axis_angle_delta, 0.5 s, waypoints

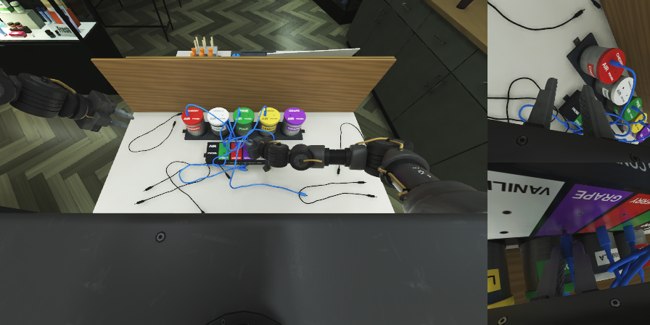R 541 -22 75, 65 49 -58, -59 81 3, 12. L 507 415 264, 43 -26 -86, 54 -69 48, 28. Base. Head 0 63. Camera 113 1 708, 46 0 -89, 0 -100 0

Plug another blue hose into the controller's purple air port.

right position: -0.2 0.0 -0.4; rotation: -0.79 0.60 -0.10 1.0; gripper: 0.0
left position: 0.1 -0.1 -0.1
base: 0.0 0.0 0.0
